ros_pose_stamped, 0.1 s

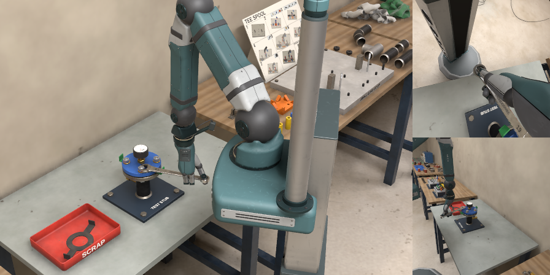R 288 -217 151, 6 -60 -80, -8 80 -60, 0, tips 67 94 80, 23 61 92, 5 54 89. Base. Camera -81 1335 1333, 17 -82 -55, -98 -20 0
pose: {position: {x: 0.2877, y: -0.2168, z: 0.1508}, orientation: {x: -0.048, y: 0.948, z: -0.315, w: 0.014}}
gripper: {position: 0.0000}
thumb: {thumb_x: 0.0671, thumb_y: 0.0937, thumb_z: 0.0802}
index: {index_x: 0.0227, index_y: 0.0610, index_z: 0.0921}
middle: {middle_x: 0.0050, middle_y: 0.0543, middle_z: 0.0885}
base: {forward: 0.0000, left: 0.0000, turn_left: 0.000}

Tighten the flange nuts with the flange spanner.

pose: {position: {x: 0.2954, y: -0.2157, z: 0.1507}, orientation: {x: -0.047, y: 0.948, z: -0.316, w: 0.014}}
thumb: {thumb_x: 0.0637, thumb_y: 0.0959, thumb_z: 0.0800}
index: {index_x: 0.0227, index_y: 0.0605, index_z: 0.0916}
middle: {middle_x: 0.0049, middle_y: 0.0536, middle_z: 0.0874}
